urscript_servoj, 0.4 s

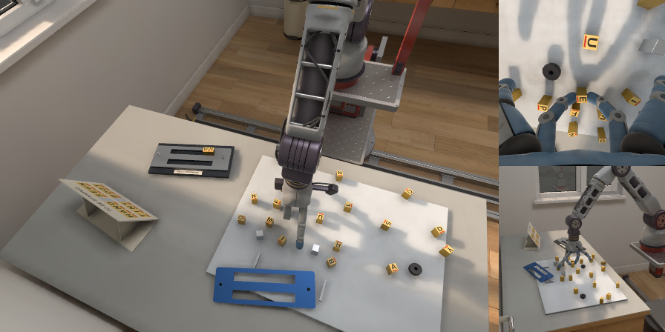R joints -3 38 107 0 35 -10, 828 24 39, -1 0 -100, 97 23 -1, 126, tips 18 -98 131, 18 104 128, -18 14 148, -18 -15 149. Torso joints 386. Camera 1184 109 758, -50 -29 -82, -39 92 -8
servoj([-0.0468, 0.6622, 1.8703, -0.0048, 0.6194, -0.1785])
rq_move(0)
set_thumb([0.018, -0.098, 0.131])
set_index([0.018, 0.104, 0.128])
set_middle([-0.018, 0.014, 0.148])
set_ring([-0.018, -0.015, 0.149])
set_torso([0.386])

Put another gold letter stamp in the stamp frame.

servoj([-0.0457, 0.6431, 1.8684, -0.0040, 0.6404, -0.1802])
set_index([0.018, 0.104, 0.129])
set_middle([-0.018, 0.002, 0.145])
set_ring([-0.018, -0.003, 0.145])
